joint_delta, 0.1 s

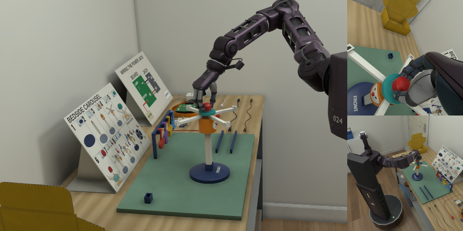R joints 40 127 -50 128 106 -35 7, 321 -397 263, -1 0 -100, 100 8 -1, 22, tips 14 22 104, 20 57 105, 5 57 105, -8 33 49, -18 33 45. Torso joints 627. Base. Camera 1028 798 730, -41 -85 -34, -88 46 -7

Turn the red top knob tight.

R422543546564275509908485t500514496i499493498m500491497r500501499l500500498 B500500500
